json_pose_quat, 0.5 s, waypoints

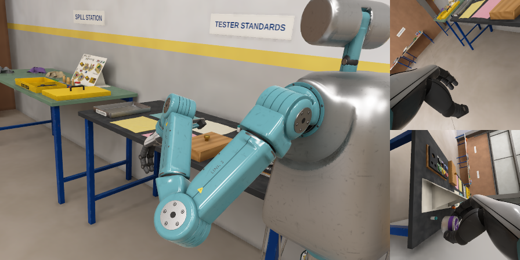R 226 -694 221, 47 -35 -81, 71 70 11, 34, tips 15 22 124, 21 71 125, 4 70 125. L 374 339 158, -10 -1 -99, -98 -17 10, 54, tips 15 -12 124, 21 -81 125, 4 -81 126. Base. Camera -320 778 548, 74 -60 -30, -61 -79 8
{"right": {"position": [0.226, -0.694, 0.221], "rotation": [0.302, 0.383, 0.870, -0.069], "gripper": 0.034, "thumb": [0.015, 0.022, 0.124], "index": [0.021, 0.071, 0.125], "middle": [0.004, 0.070, 0.125]}, "left": {"position": [0.374, 0.339, 0.158], "rotation": [0.034, 0.763, -0.644, -0.037], "gripper": 0.054, "thumb": [0.015, -0.012, 0.124], "index": [0.021, -0.081, 0.125], "middle": [0.004, -0.081, 0.126]}, "base": [0.000, 0.000, 0.000]}

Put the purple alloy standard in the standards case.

{"right": {"position": [0.227, -0.694, 0.230], "rotation": [0.301, 0.383, 0.871, -0.071], "gripper": 0.019, "thumb": [0.016, 0.036, 0.121], "index": [0.021, 0.061, 0.123], "middle": [0.004, 0.066, 0.123]}, "left": {"position": [0.374, 0.339, 0.165], "rotation": [0.035, 0.763, -0.644, -0.041], "thumb": [0.015, -0.012, 0.125], "middle": [0.004, -0.081, 0.125]}}
